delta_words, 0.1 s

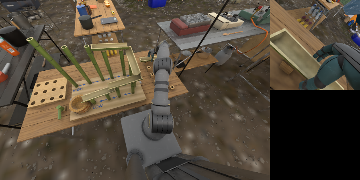R 147 587 714, -13 99 -4, -29 0 96, 63, tips 13 1 104, 18 77 105, 3 77 105. Base. Head -17 59. Camera 653, 0 86 52, 100 0 0

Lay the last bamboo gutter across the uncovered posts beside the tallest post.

R down 4 tipaway 0 open 1t500500500i500500500m500499500 B500500500 E501500
